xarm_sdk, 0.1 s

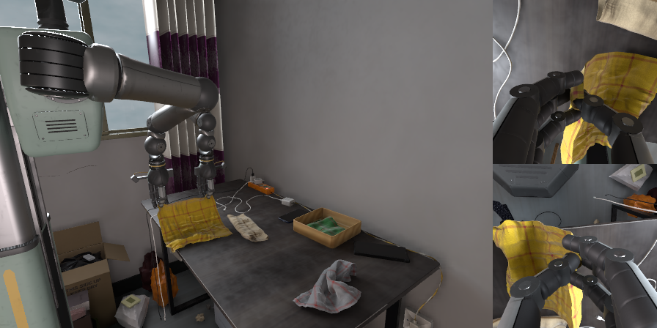R 282 177 872, -1 11 -99, -11 99 11, 0, tips 0 -4 146, 23 -3 145, 0 11 150, -23 -3 145. L 481 192 861, -1 10 -99, 11 -99 -10, 0, tips 0 6 145, 23 -1 145, 0 -10 149, -23 2 144. Base. Camera 147 -872 1255, 43 87 -23, 89 -45 -4
right.set_servo_cartesian([281.6, 176.9, 871.5, 173.7, -0.1, -173.5])
right.set_gripper_position(0)
right.move_thumb(0.0, -4.1, 145.7)
right.move_index(23.0, -3.3, 145.1)
right.move_middle(0.0, 10.9, 150.2)
right.move_ring(-23.0, -2.8, 145.0)
left.set_servo_cartesian([480.5, 191.8, 861.2, -174.1, 0.0, 6.2])
left.set_gripper_position(0)
left.move_thumb(0.0, 6.0, 145.2)
left.move_index(23.0, -0.9, 145.1)
left.move_middle(0.0, -10.1, 149.3)
left.move_ring(-23.0, 1.8, 144.4)
base.move(0.0, 0.0, 0.0)

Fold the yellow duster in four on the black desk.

right.set_servo_cartesian([280.0, 188.6, 868.7, 173.1, -0.3, -173.5])
right.move_thumb(0.0, 6.6, 140.8)
right.move_index(23.0, -3.5, 145.1)
right.move_middle(0.0, -3.8, 144.9)
right.move_ring(-23.0, -2.1, 145.0)
left.set_servo_cartesian([478.4, 204.7, 859.2, -173.5, 0.3, 6.2])
left.move_thumb(0.0, -3.1, 140.9)
left.move_index(23.0, -0.7, 145.2)
left.move_middle(0.0, 2.8, 144.9)
